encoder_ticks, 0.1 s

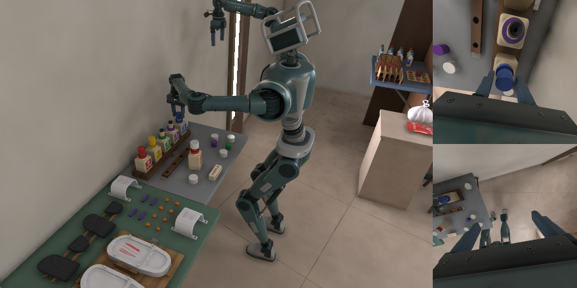R joints 141 27 -128 64 -47 102 -153, 505 -237 463, 0 0 -100, 0 -100 0, 110. L joints 86 24 -89 68 -93 89 -47, 569 139 147, 0 1 -100, 100 -3 0, 44. Torso joints 409. Base. Camera -225 1368 985, 34 -74 -58, -91 -42 1
3652,2352,592,2779,1518,3204,302,110,3028,2316,1037,2825,984,3055,1516,44,409,0,0,2048

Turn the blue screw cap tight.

3653,2349,592,2772,1519,3208,300,110,3034,2316,1035,2826,991,3058,1839,44,406,0,0,2048
